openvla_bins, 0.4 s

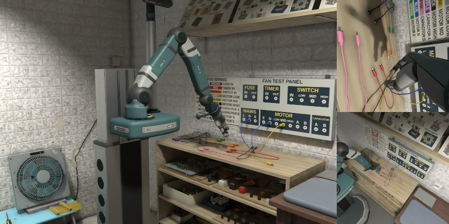R 317 124 1665, 40 90 -18, 43 -1 90, 13, tips 15 27 124, 15 67 125, 7 43 74. Base. Camera 457, -1 -99 -14

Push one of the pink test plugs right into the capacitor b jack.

98 136 149 163 164 158 34 128 128 128 128 128 128 128 128 128 128 128 128
